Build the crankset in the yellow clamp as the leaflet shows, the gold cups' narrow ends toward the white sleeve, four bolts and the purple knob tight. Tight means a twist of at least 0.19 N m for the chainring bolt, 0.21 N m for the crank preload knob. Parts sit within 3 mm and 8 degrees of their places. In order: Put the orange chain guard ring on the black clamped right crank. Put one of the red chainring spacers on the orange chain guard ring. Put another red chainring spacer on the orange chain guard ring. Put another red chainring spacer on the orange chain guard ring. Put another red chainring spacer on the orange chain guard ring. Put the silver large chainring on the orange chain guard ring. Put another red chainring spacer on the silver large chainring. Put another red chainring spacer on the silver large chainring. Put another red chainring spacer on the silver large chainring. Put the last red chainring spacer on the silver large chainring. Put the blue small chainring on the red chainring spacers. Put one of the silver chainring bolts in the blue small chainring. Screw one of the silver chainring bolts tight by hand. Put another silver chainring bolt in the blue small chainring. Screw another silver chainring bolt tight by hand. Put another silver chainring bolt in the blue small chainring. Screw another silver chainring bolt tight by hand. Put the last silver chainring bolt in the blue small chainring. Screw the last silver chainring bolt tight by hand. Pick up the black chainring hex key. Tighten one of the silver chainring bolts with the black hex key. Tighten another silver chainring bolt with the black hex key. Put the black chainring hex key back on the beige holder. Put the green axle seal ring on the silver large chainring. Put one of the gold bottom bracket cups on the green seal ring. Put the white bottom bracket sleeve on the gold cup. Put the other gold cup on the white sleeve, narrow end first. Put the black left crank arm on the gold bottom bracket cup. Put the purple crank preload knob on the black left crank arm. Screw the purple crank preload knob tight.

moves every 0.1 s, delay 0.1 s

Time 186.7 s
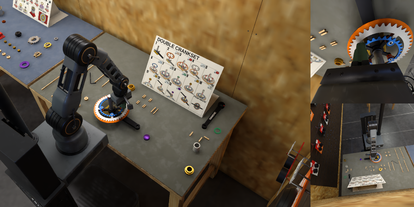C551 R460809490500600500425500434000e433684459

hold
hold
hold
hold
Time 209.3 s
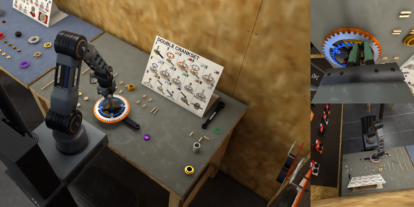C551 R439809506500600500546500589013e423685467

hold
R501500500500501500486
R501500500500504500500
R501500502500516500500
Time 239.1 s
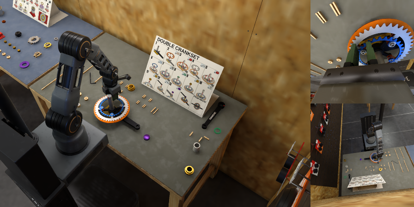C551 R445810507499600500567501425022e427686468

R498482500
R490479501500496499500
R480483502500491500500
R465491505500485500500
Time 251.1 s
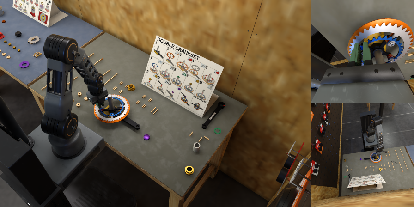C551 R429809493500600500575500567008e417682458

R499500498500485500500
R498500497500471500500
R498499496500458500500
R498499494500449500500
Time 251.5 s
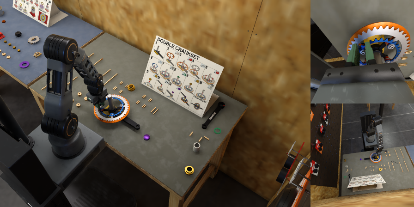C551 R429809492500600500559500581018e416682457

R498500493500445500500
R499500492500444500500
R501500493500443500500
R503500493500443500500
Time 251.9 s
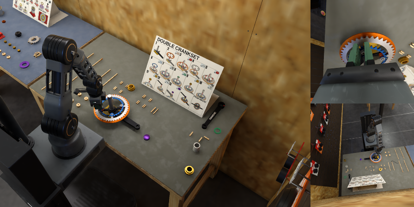C551 R428809489500600500486500599014e416681456

R504500494500446500500
R505500496500453500500
R503500498500471500500
R501500499500489500500
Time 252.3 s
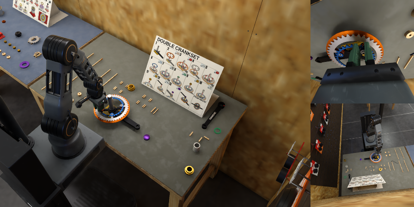C551 R430809487500600500418500557014e417681455

hold
hold
R500500500500501500486
R500500500500503500500
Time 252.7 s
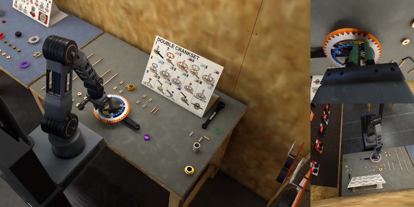C551 R430809487500600500415500553014e417681455

R499500501500514500500
R497500503500528500500
R496500505500542500500
R497500506500552500500
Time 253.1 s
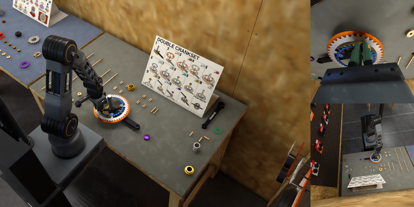C551 R429809487500600500434500575008e417681455

R498500507500556500500
R499500507500557500500
R501500507501557500500
R502500507501556500500
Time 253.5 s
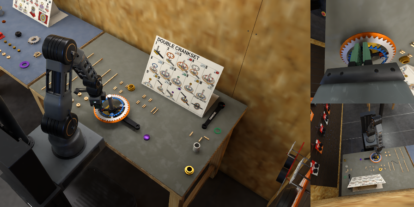C551 R428809491500600500519500598007e416682456

R503500506500553500500
R504500505500547500500
R503500503500529500500
R501500501500511500500
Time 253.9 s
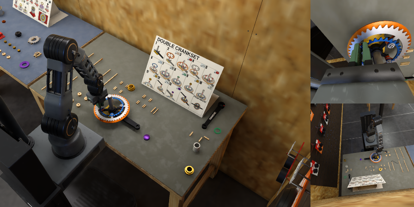C551 R429809493500600500572500570007e416682457

hold
hold
R500500500500500500510
R500500500500497500507
R499500499500485500500
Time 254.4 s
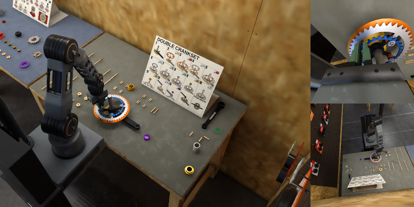C551 R429809493500600500574501567007e417682458

R498500497501472500500
R498500495500458500500
R498500494500449500500
R498500493500444500500
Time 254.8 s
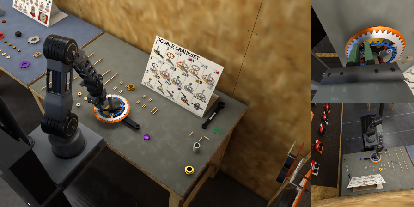C551 R428809491500600500527500596014e416682457

R499500493500443500500
R502500493500443500500
R503500493500444500500
R504500494500447500500
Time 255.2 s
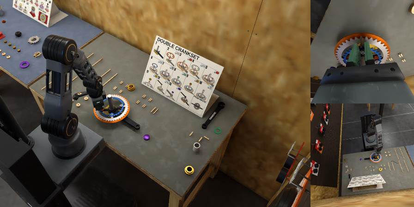C551 R428809488500600500456500590014e416681456

R504500495500453500500
R503500498500470500500
hold
R500500500
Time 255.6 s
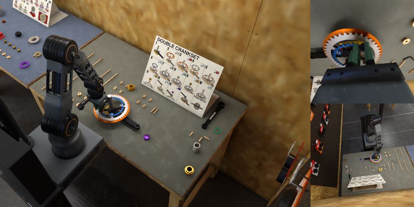C551 R430809487500600500415500553014e417681455

hold
R500500500500500500485
hold
R500500500500503500500
R499500501500515500500
R497500502500529500500
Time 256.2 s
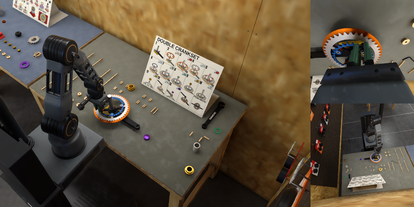C551 R430809487500600500416500554009e417681455

R497500504500542500500
R497500505500551500500
R498500507500556500500
R499500507500557500500
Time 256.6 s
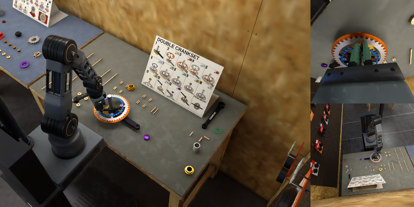C551 R428809488500600500458500591008e416681456

R500500507500557500500
R502500507500556500500
R503500506500554500500
R504500505500547500500
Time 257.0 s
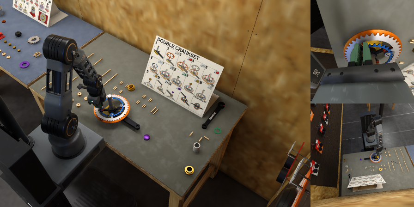C551 R428809492500600500547500588008e416682457

R503500503500529500500
hold
R500500501500502500500
hold
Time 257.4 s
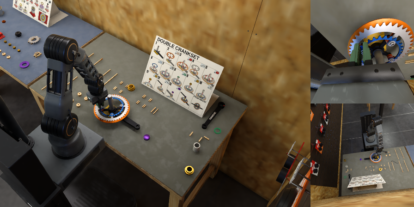C551 R429809493500600500575501567008e417682458

R500500500
R500500500500499500510
R500500500500499500506
R500500500500497500500
R499500499500486500500
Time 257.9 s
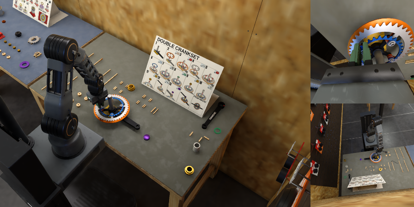C551 R429809493500600500574500567008e417682458

R498500497500472500500
R497500495500458500500
R497500494500448500500
R498500493500444500500
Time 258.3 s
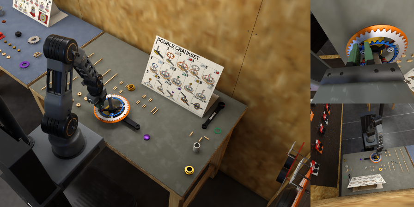C551 R428809492500600500545500589014e416682457

R500500493500443500500
R502499493500443500500
R503500493500444500500
R504500494500447500500
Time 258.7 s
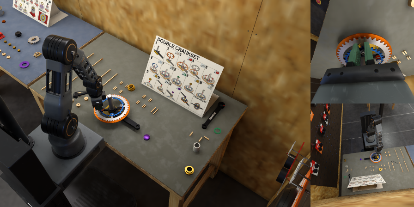C551 R428809488500600500456500590014e416681455

R504500496500453500500
R503500498500470500500
R501500499
hold
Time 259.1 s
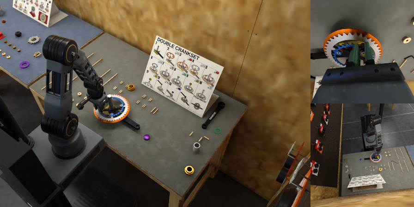C551 R430809487500600500416500554014e417681455

hold
R500500500500500500486
R500500500500503500500
R499500501500515500500
R497500502500529500500
